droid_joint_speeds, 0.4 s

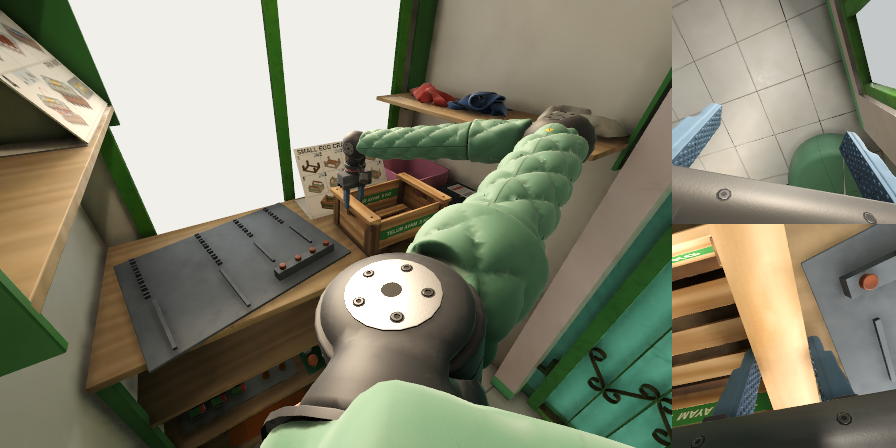R joints 77 120 -91 101 94 -77 24, 291 -923 164, 0 1 -100, 68 73 1, 43. L joints -15 76 -4 137 58 -91 60, 456 466 51, 6 17 -98, 25 -96 -15, 110. Torso joints 703. Base. Head -72 34. Camera 81 -86 661, 26 -78 -56, -95 -31 0

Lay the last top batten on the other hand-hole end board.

[-0.01, -0.03, -0.08, -0.08, 0.00, 0.09, -0.06, 0.70, -0.01, 0.00, 0.01, 0.00, 0.00, 0.01, 0.00, 0.00, 0.000, 0.000, 0.000, 0.000, 0.00, 0.00]
